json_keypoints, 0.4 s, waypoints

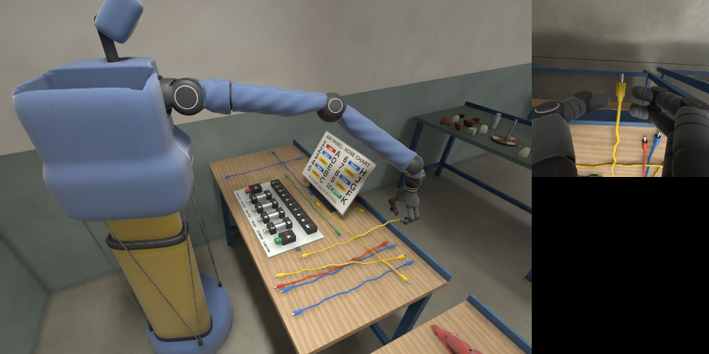R -43 -1200 899, 0 0 -100, -95 -31 0, 31, tips 0 -28 159, 15 26 161, -15 25 160. Base. Camera -976 -467 1847, 82 -5 -57, -8 -100 -2
{"arm": {"points": [-42.3, -1199.5, 1019.1, -18.8, -1192.0, 899.0, -66.9, -1207.5, 899.2], "thumb": [0.0, -27.7, 158.8], "index": [15.2, 25.7, 160.7], "middle": [-15.2, 25.1, 160.4]}, "base": [0.0, 0.0, 0.000]}

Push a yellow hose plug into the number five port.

{"arm": {"points": [-41.9, -1199.2, 1022.2, -18.4, -1191.7, 902.1, -66.6, -1207.2, 902.3], "thumb": [0.0, -27.0, 158.8], "index": [15.2, 26.3, 160.6], "middle": [-15.2, 25.9, 160.4]}, "base": [0.0, 0.1, 0.000]}
